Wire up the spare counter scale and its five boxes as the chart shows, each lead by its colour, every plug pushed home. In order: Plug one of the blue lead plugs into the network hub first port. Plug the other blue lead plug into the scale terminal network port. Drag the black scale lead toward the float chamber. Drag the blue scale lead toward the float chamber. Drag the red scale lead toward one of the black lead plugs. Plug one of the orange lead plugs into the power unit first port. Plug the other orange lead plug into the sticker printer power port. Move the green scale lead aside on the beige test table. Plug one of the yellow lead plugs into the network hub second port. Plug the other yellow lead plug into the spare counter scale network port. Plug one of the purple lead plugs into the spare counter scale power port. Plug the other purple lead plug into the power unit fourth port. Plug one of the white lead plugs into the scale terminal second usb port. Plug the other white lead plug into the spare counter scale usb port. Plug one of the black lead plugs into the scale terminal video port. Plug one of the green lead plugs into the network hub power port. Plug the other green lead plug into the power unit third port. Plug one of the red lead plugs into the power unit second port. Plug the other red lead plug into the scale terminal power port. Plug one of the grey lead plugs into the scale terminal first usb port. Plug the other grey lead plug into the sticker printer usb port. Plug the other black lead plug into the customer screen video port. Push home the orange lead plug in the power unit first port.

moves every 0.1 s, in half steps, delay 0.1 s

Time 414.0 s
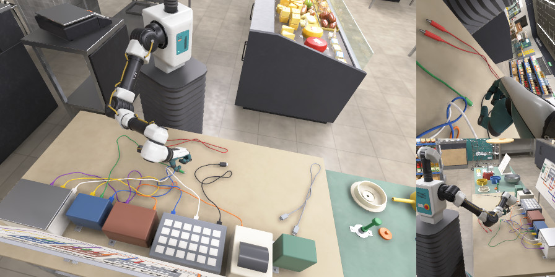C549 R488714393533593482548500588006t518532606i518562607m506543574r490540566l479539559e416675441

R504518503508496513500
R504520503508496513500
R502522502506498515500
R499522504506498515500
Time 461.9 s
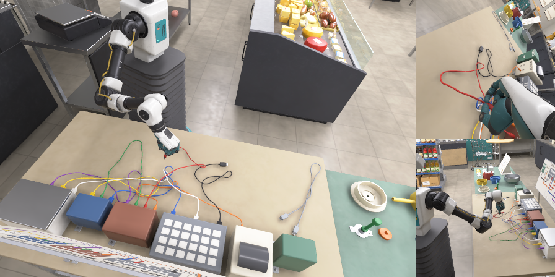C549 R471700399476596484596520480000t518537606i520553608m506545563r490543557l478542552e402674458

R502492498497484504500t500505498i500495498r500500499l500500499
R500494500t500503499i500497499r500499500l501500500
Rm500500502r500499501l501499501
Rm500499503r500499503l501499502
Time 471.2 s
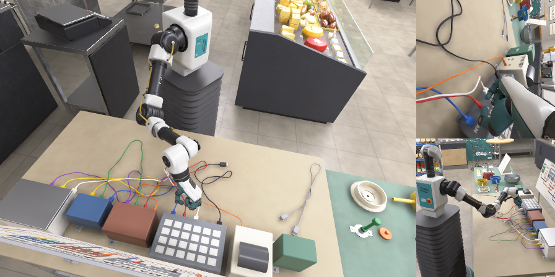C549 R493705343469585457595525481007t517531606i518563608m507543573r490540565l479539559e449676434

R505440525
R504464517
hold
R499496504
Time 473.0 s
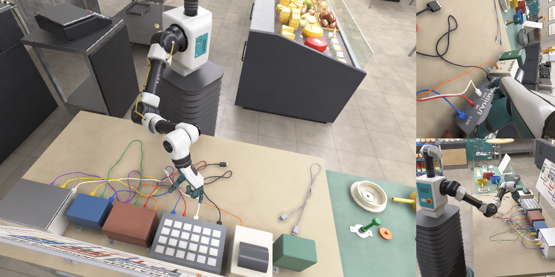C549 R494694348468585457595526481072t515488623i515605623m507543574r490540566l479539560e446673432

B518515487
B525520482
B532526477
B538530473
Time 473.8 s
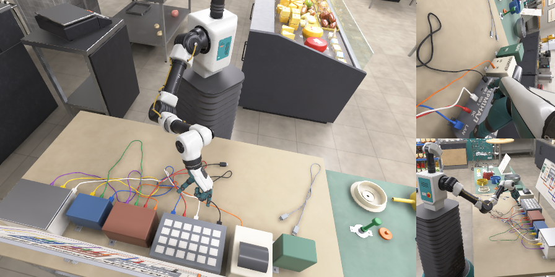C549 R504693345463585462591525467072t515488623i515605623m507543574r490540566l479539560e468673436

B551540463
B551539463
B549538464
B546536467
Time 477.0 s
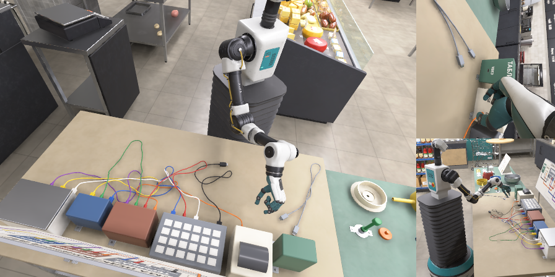C549 R571704343447578467563510423015t515524623i516564624m507543573r490540565l478539559e556691445

R607522511488516502500t500500501i499505502m500500501r500500501l500500501
R606524511487518504500i499505501
R596520509485518504500
R568518508485516504500
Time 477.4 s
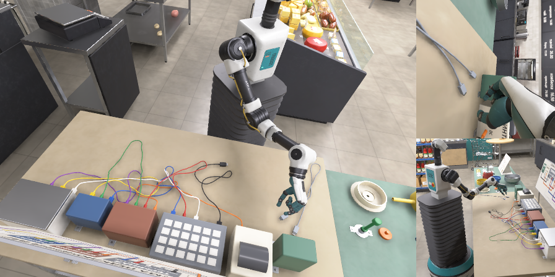C549 R595709345440573468551504414015t515525624i515568625m506543574r490540566l478539559e577685450

R540512506488514502500
R516506504
hold
hold
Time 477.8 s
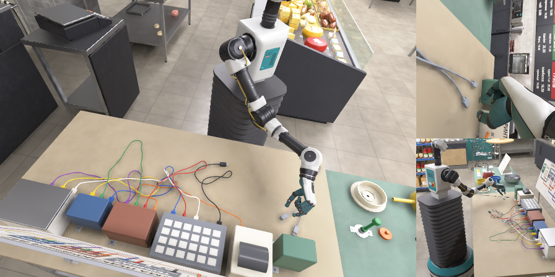C549 R600711345437571468546500411016t515525624i515569625m506543574r490540566l478539560e580683450

R496516501
R494536501
R494550501500498502500
R494550499
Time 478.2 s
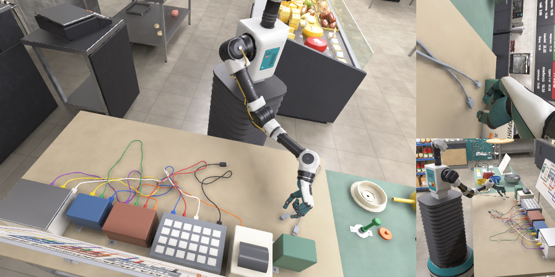C549 R599718345437571467546500411016t515525624i515569625m506543574r490540566l478539560e579684450

R496542501
R498530502
R502514502
hold
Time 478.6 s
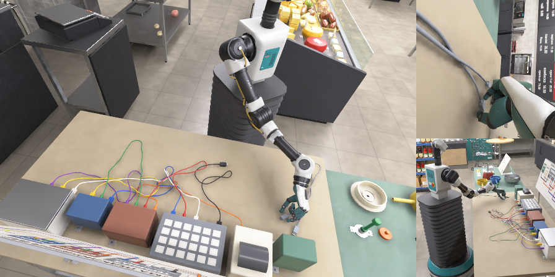C549 R599725344437570467547500412016t514525624i515569625m506543574r490540566l478539560e577684449

hold
Rt501506500i500496500
hold
Rt501506500i500495500
Rt501505500i501495500
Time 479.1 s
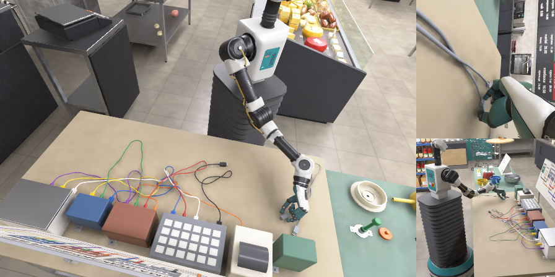C549 R599725344437571467547500412012t514528625i515567625m506543574r490540566l478539560e577684449

Rt501505500i501494500
Rt501505500i501494500
Rt501505500i501493500
Rt501501499i501497499
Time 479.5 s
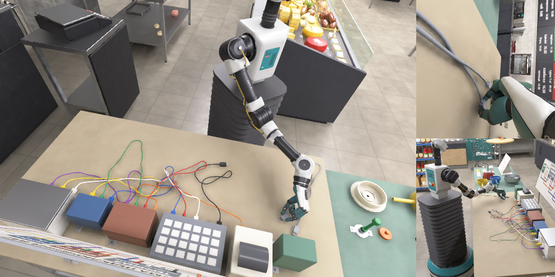C549 R599725344437571467547500412005t515533625i515564626m506543574r490540566l478539560e577684449

Rt501507497i502491497m500500499r500500499l501500499
Rt502514495i503485494m500500497r500500497l501500497
R499498504t502518494i503481493
R499490506m500500497r500500497l501500497
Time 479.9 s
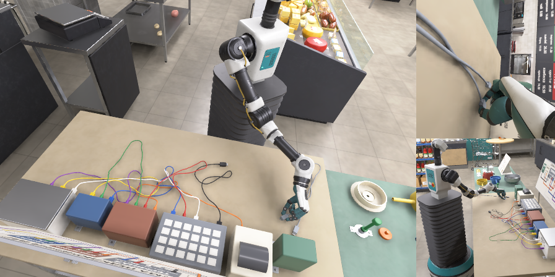C549 R599725344437571467547500412003t515534624i516562626m506543573r490540565l479539558e577684449

R499478504i503483494m500500497r500500497l500500498
R500462502t501512496i502488496m500500497l500500498
R502454502t500507498i501492498m500500497r500500497l500500498
R501452504m500500497l500501498
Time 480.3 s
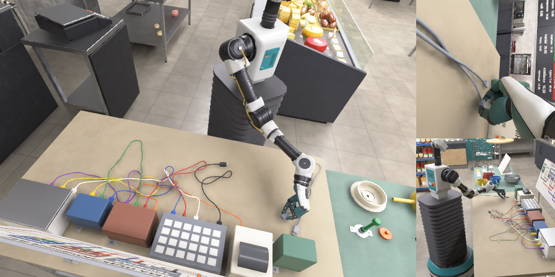C549 R598722344437571467547500412003t515535624i516561625m507544569r490540561l479539555e578685450

R502458502t501508498m500500497r500501497l500501498
R500474502m500500497l500501498
R500488502
Rm500501498r500501499l500501499
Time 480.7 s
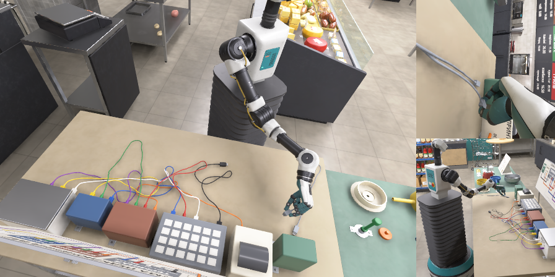C549 R599714344438571467547500412004t515534624i515561626m507544565r490540558l479540553e579684450

hold
hold
Rr499502499
R498494502t501509497i502491497
R479492505508496499500t501513496i502487496
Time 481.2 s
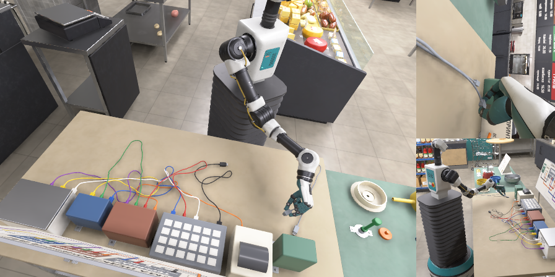C549 R598714345437571467547500412004t515534624i515561626m507545563r490542557l478541552e579684450

R454488508516490498500t501514496i502486496
R432482509519484497500
R422478511519482497500i502486495l500500499
R415478514518482499500
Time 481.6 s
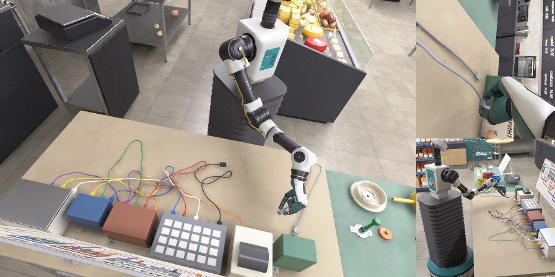C549 R588712346441575470554508416003t515535624i515561626m507545563r490543556l478541552e571689450

R415478514516480500500t502515495i503485494
R415480514512480502500t502518493i503482493
R413480514508480501500t503521492i504480492
R411482514504480501500t503520493i503481493m500501499r500500499
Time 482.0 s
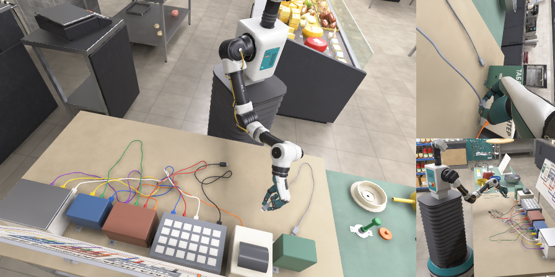C549 R571709348446578469565516426003t515535624i516561625m507545563r490543556l478541551e556694449

R411482512502480500500t503520492i503480492
R411484512498480500500t503519493i502481493
R410486511494478499500t502513496i502487496
R410490509490476497500
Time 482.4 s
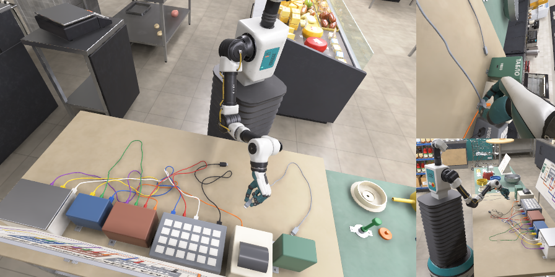C549 R552706350451578461576516437003t515535624i516561625m507546562r490543556l478541550e531696451

R408494505486474496500t502516494i502483494
R411498500485474494500t503519493i503480493
R414502496483472492500t503523491i503477491
R419510489483470492500t503526489i504474488
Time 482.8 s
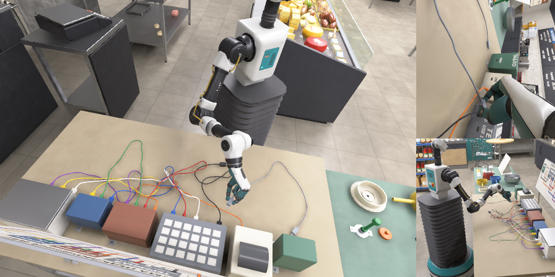C549 R536706351460575448585510449003t515535624i516561626m507546562r490543556l478541550e503690455

R424518479485468492500t504528488i506471487
R436526467491470493500
R447530458497474495500t504528487i505472487
R465528459498480498500t504526489i505475489
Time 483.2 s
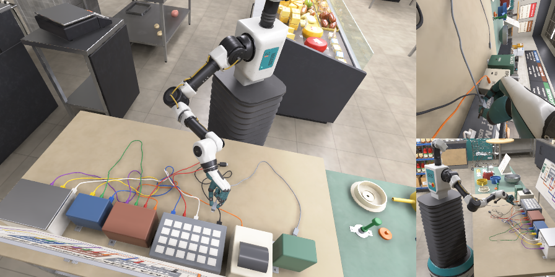C549 R521709346477571434595501468003t515535624i515560625m507546562r490543556l478541550e477669457

R482522467498484500500t503523491i504477491
R494514483500490500500
Rt503520492i504480492
Rt502513496i502486495l500501500
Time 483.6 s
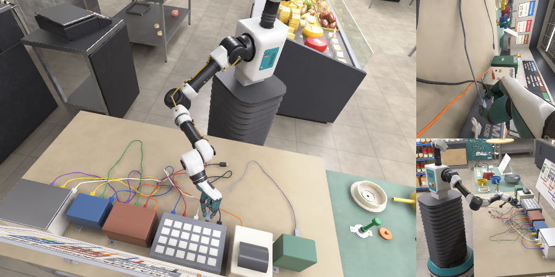C549 R516715339485571431598500479003t515535624i515561626m507546562r490543556l478541550e480669452

hold
R502496502
R501496494i502487496
R502498486
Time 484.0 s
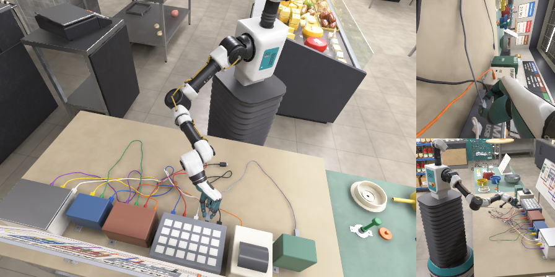C549 R516715339486571431598500480004t515534624i515561625m507546562r490543555l477542550e480669452

R502498486
R503498490
R501496492
R499494492
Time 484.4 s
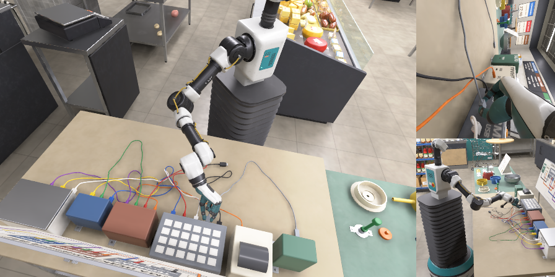C549 R516715336486571431598500480004t515535624i515561626m507546562r490543555l477542550e483672450

R497496493
R497496493t501516494i503483494
R497496493498500502500t500519493i503480493
Rt500521492i504477491
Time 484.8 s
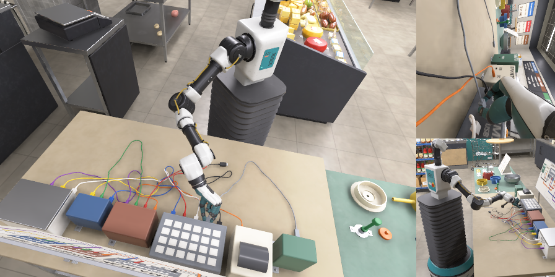C549 R516715335486571431598500480003t517535624i516561626m507546562r490543555l477542550e484672449

Rt501524490i505475489
Rt501526488i506472487
R497498495t501530486i506469485
R493498491t502534482i507464480
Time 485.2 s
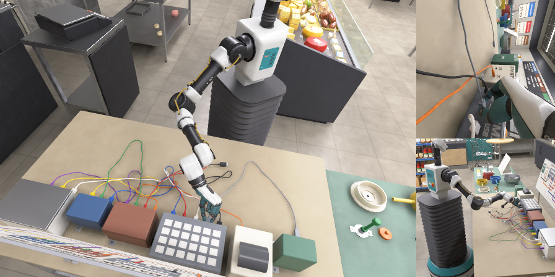C549 R516715334486571431598500480003t517536624i515561625m507546562r490543555l477542550e484672449

R490498486t502535482i508463480
R488498482
R487498480
R485498480t503535482
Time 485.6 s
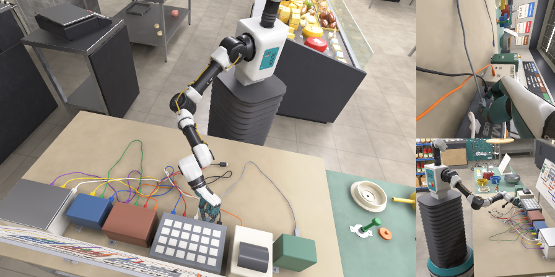C549 R515715333486571431598500480002t516537624i516561626m507546562r490543555l477542550e485672448

R488498484
R488498484
hold
hold
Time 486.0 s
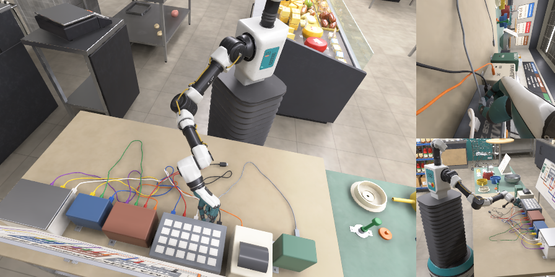C549 R515715332487571431598500481001t518538623i516563626m507546562r490543555l477542550e486672447

hold
R496498499
R503498510
R503498510
R503496508
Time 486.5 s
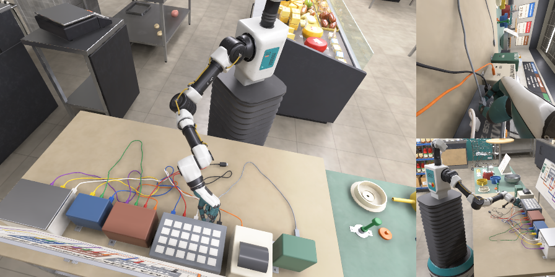C549 R515715333486570430598500480001t517538623i515563626m507546562r490543555l477542550e485672448

hold
hold
R501496504t503526488i506469487
R500492502t501509497i502489497
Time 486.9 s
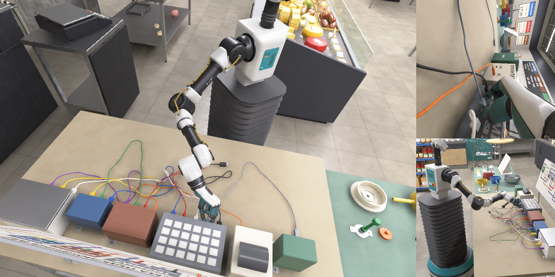C549 R515715333486570430598500480001t516538623i515563626m507546562r490543555l477542550e484672448

R501478506t500499500i500501500
R503460508t500497500i500503500
R508434513498498500500t500495500i500504500
R514416516t499489500i500506499m500499505r500498504l500500503
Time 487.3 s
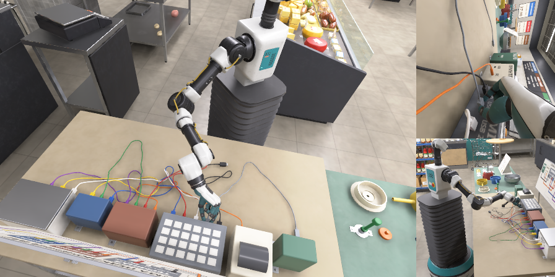C549 R515710334485570430598500480005t517536623i515565626m507546562r490543555l477542550e481667449

R526402518i500503499m500497507r500499504l500499504
R538398517t499493501m500499508r500498507l501497506
R552398515500498500500m499500506l501499503
R563402513m499500505r500500504l501498504
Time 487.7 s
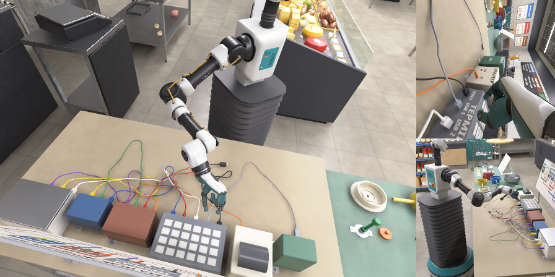C549 R521691337486570430598500481016t515525624i515569625m507543570r490541561l478540556e474655447

R574412508500498500500m500500502r500500502l501499503
R584422506i500499500m500500502r500500502
R594436503r500500502
R601446500500498500500l500500501
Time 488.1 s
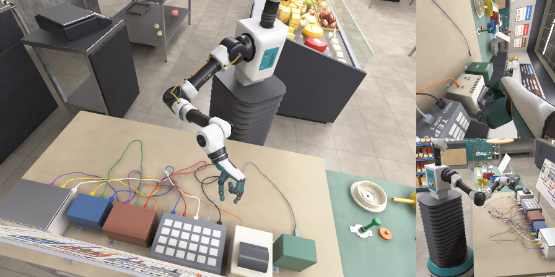C549 R536674338487570430598500482017t515525625i515569625m506543573r490541565l479539559e488667440

R605460499r500500501
R609472497
R614486496500498502500
R616496494
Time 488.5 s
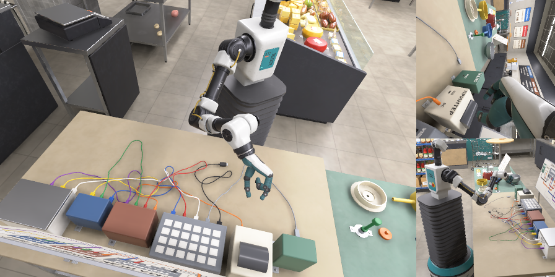C549 R558667337488570430599500483017t515525625i515569625m506543574r490541566l478539560e521679431

R612512494500498500500
R608526495
R602540494
R598550492500498500500
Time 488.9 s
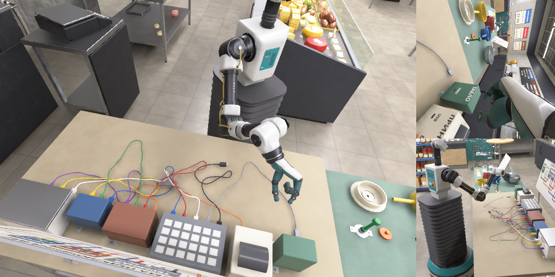C549 R578670335489570430599500484017t515525625i515569625m506543574r490541566l478539560e542681431

R588564492
R578574493
R565586495498498500500
R553592495
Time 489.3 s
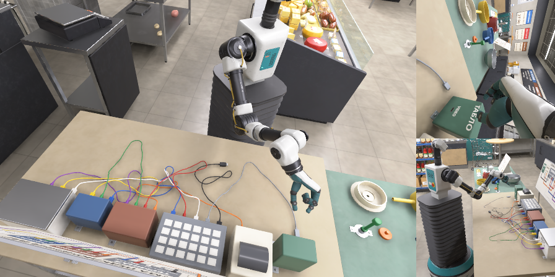C549 R599686332489571430599500485017t515525625i515569625m506543574r490541566l478539560e561683437

R537598497
R524592499
R512580502500498500500
R506558503
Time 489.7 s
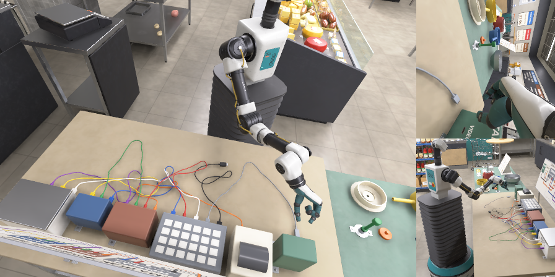C549 R606703331490571430599501486017t515525625i515569625m506543574r490541566l478539560e564684440

R500532502
hold
hold
hold
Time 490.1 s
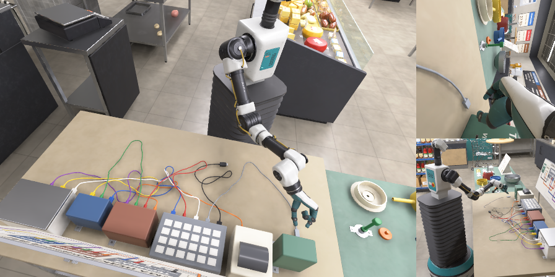C549 R606712331490571430599500487017t515525625i515569625m506543574r490541566l478539560e563685441

R500516498
R499536492500502500500
R497548492
R497548493
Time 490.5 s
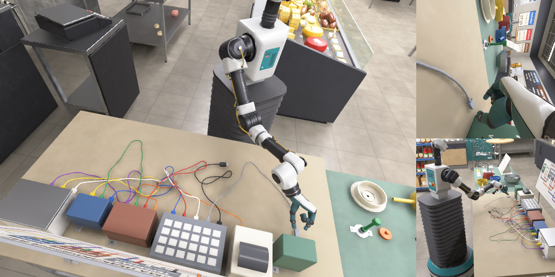C549 R606717330490571430599501486017t515525625i515569625m506543574r490541566l478539560e563685440

R498540498
R500526500
R502510500
R502502502
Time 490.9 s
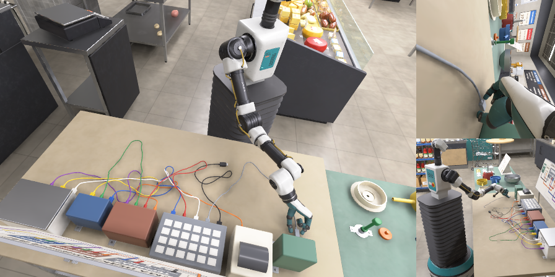C549 R606725329490571430599500486017t515525625i515569625m506543574r490541566l478539560e563685440

hold
hold
Rt501506500i500496500
hold
Rt501506500i500496500
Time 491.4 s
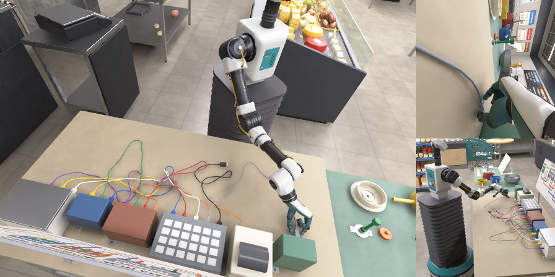C549 R606725329490570430599500486014t514527625i515568625m506543574r490541566l478539560e563684439

Rt501505500i501495500
Rt501506500i501495500
Rt501506500i501494500
Rt501506500i501493500
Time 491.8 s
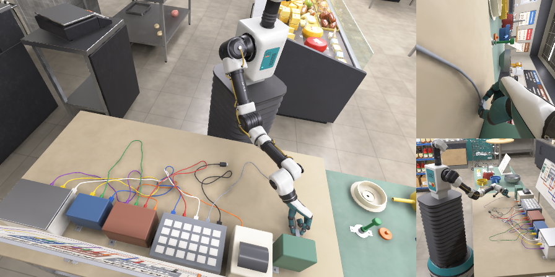C549 R606725329490570430599500486006t515533625i515565626m506543574r490541566l478539560e563684439

Ri501493500
Rt501507498i501492498r500500499
Rt501513495i502486495m500500497r500500497l501500497
Rt502518492i503481492
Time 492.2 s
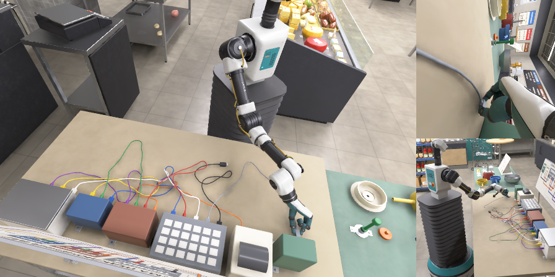C549 R606725329490570430599500486003t515535625i515563626m506544574r490541565l478539559e563684439

Rt502518493m500500497r500500497
R499496504t502518494i504480493m500500497r500500497l501501497
R499486504m500500497
R499472504m500500497r500500497
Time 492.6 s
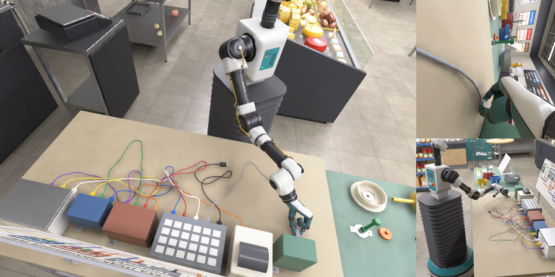C549 R606724329490571430599500486002t515536624i517562626m506544569r490541561l479540555e563684439

R500456502t502513496i501486496m500500497r500501497l500500498
R502450502t501509497i499490497m500500497l500500498
R502452502m500500497r500501497
R502466502m500500497l500501499
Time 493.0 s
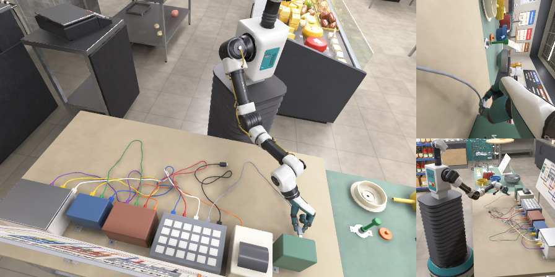C549 R606717329490571430599500486003t515535625i515562626m506544566r490541558l479540553e563684439

Rm500501498r500501498l500501499
R500492502
hold
hold
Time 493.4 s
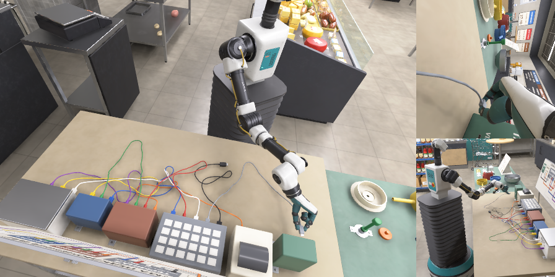C549 R606714329490571430599500486003t515535624i515562626m506545564r490542556l478541552e563684439

R497498506
R480494511t502514496i502486496l500501500
R459490516500502500500t502515495i502484495
R436488521m500500499r499501500
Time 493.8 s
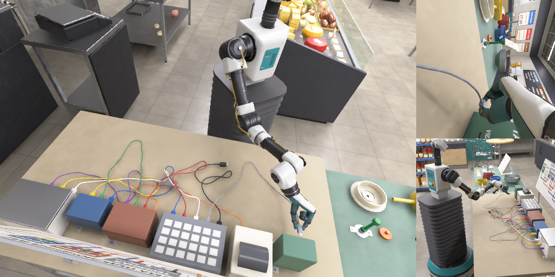C549 R602713330489571430599500486003t515536624i515562626m506545564r490542556l478542552e560687441

R422490523500504500500t502515495i503484495l500500499
R412494522t502517494i503483494r500501499
R412496520500504500500t503520493i504480493
R409498513t503522492i504477491
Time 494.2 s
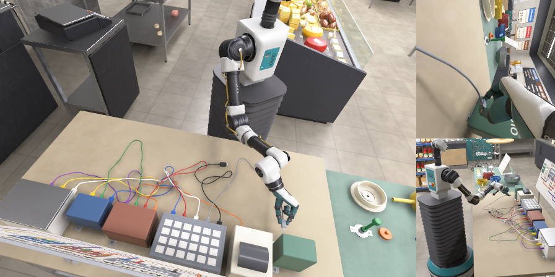C549 R584713335488571430599500483003t515536624i516562626m506545563r490543556l478542551e545693445

R413500504500504500500t502515495i502484494
R419504491
R430506480500504500500
R449506473i502484495
